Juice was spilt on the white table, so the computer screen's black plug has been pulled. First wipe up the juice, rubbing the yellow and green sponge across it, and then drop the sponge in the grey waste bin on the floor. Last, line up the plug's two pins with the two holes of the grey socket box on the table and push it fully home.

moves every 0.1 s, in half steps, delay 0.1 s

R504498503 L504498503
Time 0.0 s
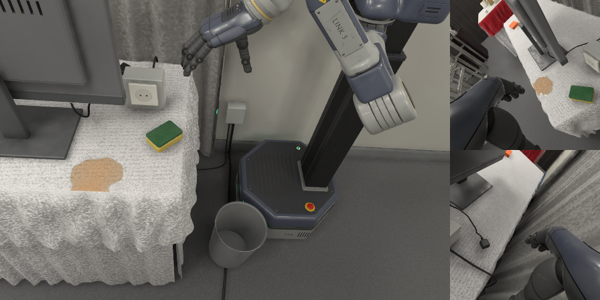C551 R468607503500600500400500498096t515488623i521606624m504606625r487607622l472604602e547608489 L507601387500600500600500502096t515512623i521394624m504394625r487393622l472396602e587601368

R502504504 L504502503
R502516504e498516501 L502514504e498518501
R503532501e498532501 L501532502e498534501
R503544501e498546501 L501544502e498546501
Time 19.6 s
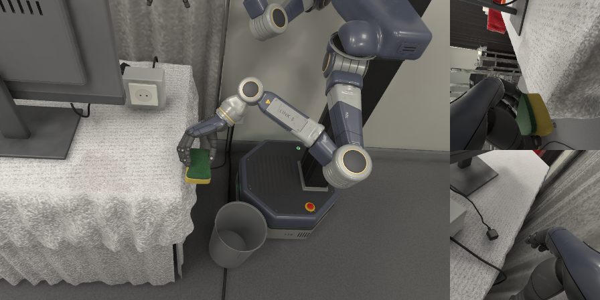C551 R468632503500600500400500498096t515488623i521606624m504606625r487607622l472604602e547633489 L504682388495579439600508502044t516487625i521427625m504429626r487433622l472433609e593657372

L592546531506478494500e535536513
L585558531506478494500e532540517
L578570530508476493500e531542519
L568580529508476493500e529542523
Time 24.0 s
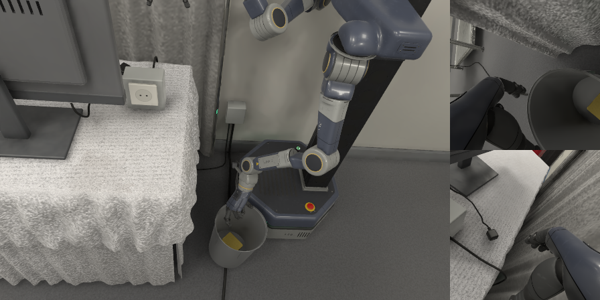C551 R468632503500600500400500498096t515488623i521606624m504606625r487607622l472604602e547633489 L545807417536591480578483560096t515513623i524395625m507394625r490460566l479461560e597701413

Re494508506
Re480522518
Re469536531
Re464538538
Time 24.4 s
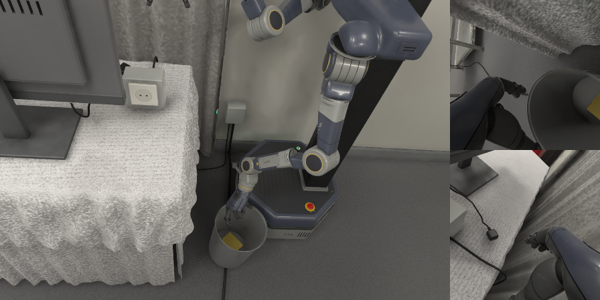C551 R468632503500600500400500498096t515488623i521606624m504606625r487607622l472604602e545635491 L545807417536591480578483560096t515512623i524395625m507394625r490460566l479461560e597701413

Re465532540
Re465530544
Re468526545 Lt500496502i500501501m500501500
R502494504e477514533 L498482505502502499500t499487502i500510501m500509500
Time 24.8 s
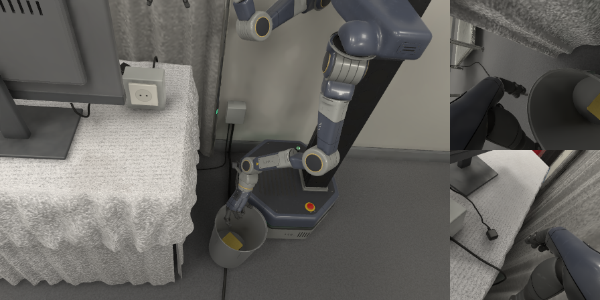C551 R468632503500600501400500498096t515488623i521606624m504606625r487607622l472604602e537643499 L545807417536591480578483560096t516512623i524395625m507394625r490460566l479461560e597701413

R502488504e488498516 L494456510505504497500t499485501i500512501m500512500
R504476503 L492426514508506498500t500489500i500512500m500512500
R503464501 L491406521510508497500i500510500m500512500
R503454501 L493396524511512496500i500509500m500511500
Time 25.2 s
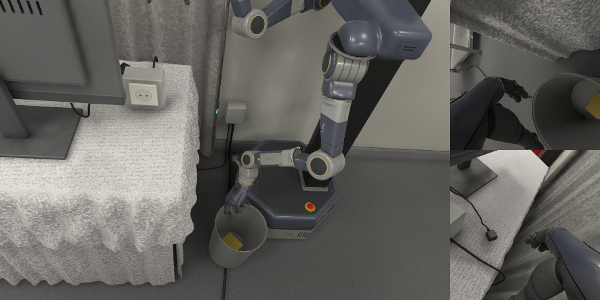C551 R468629503500600500400500498096t515488623i521606624m504606625r487607622l472604602e534643504 L544796419536592483580479556073t515496627i524409626m507407625r490460566l479461560e598698406

R502446504 L493392524512514498500t500498498i500504500m500505500
R502440504 L494390526511514499500i500503500m500504500
R504438503 L494390526511514499500t500495500
R504438503 L492392527512516500500t500499500i500500499m500501500
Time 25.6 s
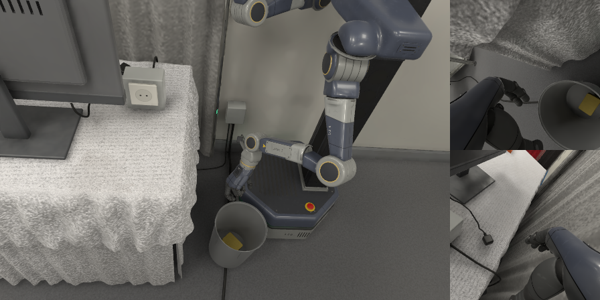C551 R468617503500600500400500498096t515488623i521606624m504606625r487607622l472604602e532632505 L542772425535593487585474546063t515494624i524416626m507415625r490460566l479461560e601690395

R502440504 L491392525510518501500t500489500i499505500m500505499r500500499l500499499
R502444504 L492392527510518501500t500497500i500501500m500501500r500500501
R502452504 L490392528511518503500t500491499i500504500m500504499r500500499
R504464503 L487392530510520506500t500503500i500498500m500498500r500500501l500500501
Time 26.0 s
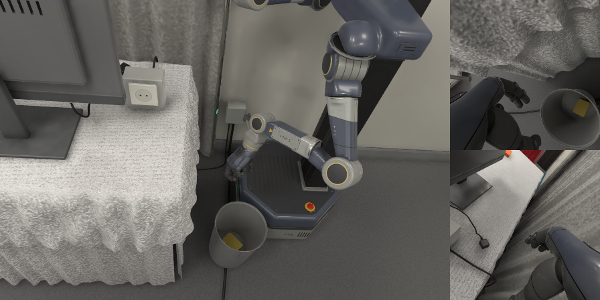C551 R468604504500600500400500498096t515488623i521606624m504606625r487607622l472604602e532620507 L540749431532594490591472532054t515487624i523419625m507419625r490460566l479461559e602683388

R503474501 L485392531507520505500i500498500
R501484502 L483394532507520505500
L482396533508520507500
L477396533508520507500
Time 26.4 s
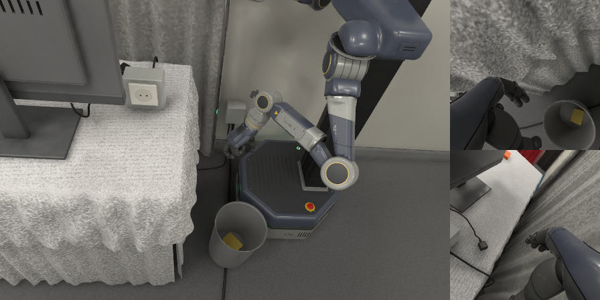C551 R468600503500600500400500498096t515488623i521606624m504606625r487607622l472604602e532614508 L536725437526596492596475516057t515489624i524417625m507417625r490460566l479461560e599681385

R504500503 L474396535508522507500
L468400538508522507500
L464402538507520508500
L458404539507520508500e394456494
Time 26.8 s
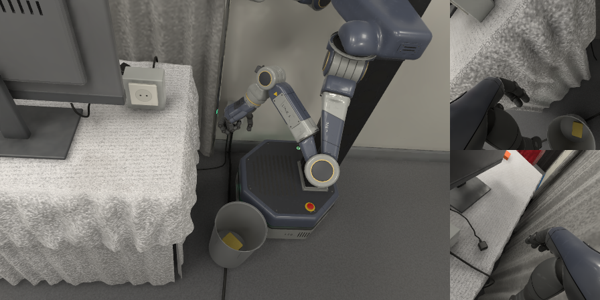C551 R468600503500600500400500498096t515488623i521606624m504606625r487607622l472604602e532614508 L530703444520598494598480499058t515490624i524417625m507417625r490460567l479461560e586681387

L451408540507522508500e393424483
L445412541507520508500e403410485
L440416544508520510500e418422500
L434420545507520508500e424440519
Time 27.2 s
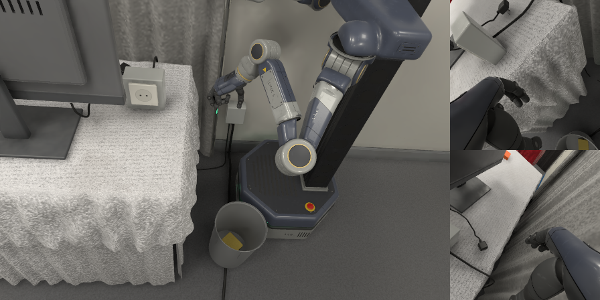C551 R468600503500600500400500498096t515488623i521606624m504606625r487607622l472604602e532614508 L518684453513599495597486483058t515490624i524417625m507417625r490460567l479461560e563667385

L429428546507518508500e431454529
L424438544507518508500e443460529
L417446543506516506500
L411454542504514507500
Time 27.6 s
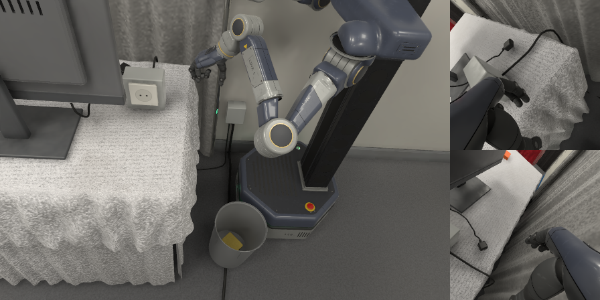C551 R468600503500600500400500498096t515488623i521606624m504606625r487607622l472604602e532614508 L502669462508600498594492468058t515490624i524417625m507417625r490460567l479461560e548655390

L408462541504514507500
L406470540504514507500
L402478538504512507500
L399488537506510506500
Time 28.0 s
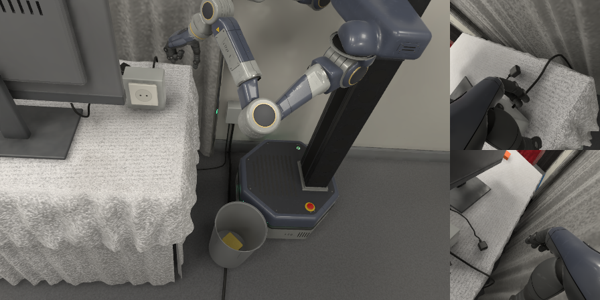C551 R468600503500600500400500498096t515488623i521606624m504606625r487607622l472604602e532614508 L478661472504600501590497457058t515490624i524417625m507417625r490460567l479461560e535647402

L398496535505510504500
L396502532503510505500
L396508530503508505500
L398516526503508505500
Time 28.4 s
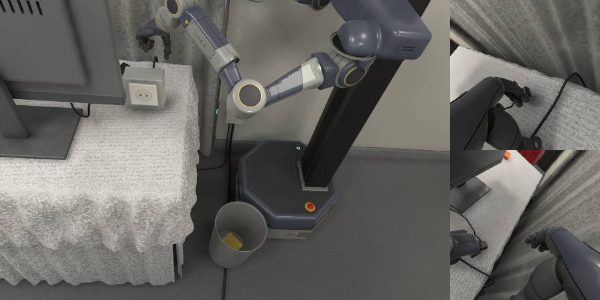C551 R468600503500600500400500498096t515488623i521606624m504606625r487607622l472604602e532614508 L457660479502600503587500451058t515490624i524417625m507417625r490460567l479461560e529644412

L400520525504508507500
L410522520504506507500
L426522515501504506500
L452516508500502504500
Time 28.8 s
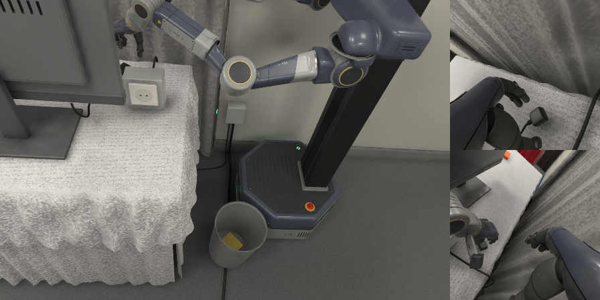C551 R468600504500600500400500498096t515488623i521606624m504606625r487607622l472604602e532614508 L436664484500600506584504446058t515490624i524417625m507417625r490460567l479461560e523639429

L480508502
hold
hold
hold
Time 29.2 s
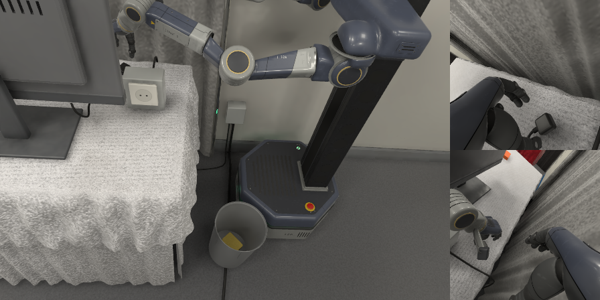C551 R468600504500600500400500498096t515488623i521606624m504606625r487607622l472604602e532614508 L432666485498600507583505445058t515490624i524417625m507417625r490460567l479461560e522637436

hold
hold
R504498503 L504502500
L504502498
